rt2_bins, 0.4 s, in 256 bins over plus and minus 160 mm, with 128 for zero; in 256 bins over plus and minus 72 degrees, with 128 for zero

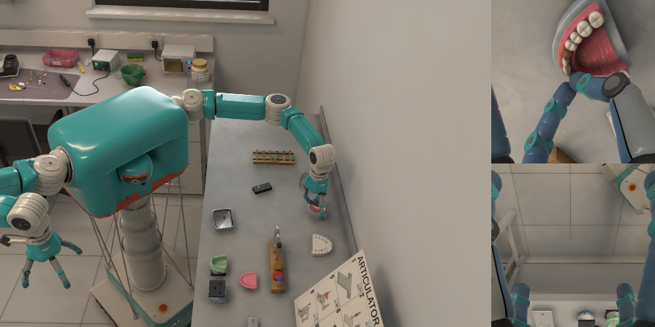R 299 -405 198, 0 0 -100, 0 100 0, 126, tips 0 -73 123, 72 0 123, 0 72 123, -72 0 123. L 558 398 65, 0 0 -100, 52 85 0, 0, tips 0 5 122, 83 0 118, 0 -6 122, -80 0 119. Base. Camera 1079 -529 1142, -51 55 -66, 71 70 4

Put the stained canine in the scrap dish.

0 128 128 128 128 128 128 0 128 128 128 128 128 128 128 128 128 128 128 128 128 128 137 128 128 128 255 128 128 128 129 128 127 128 129 127 126 128 127 128 128 128
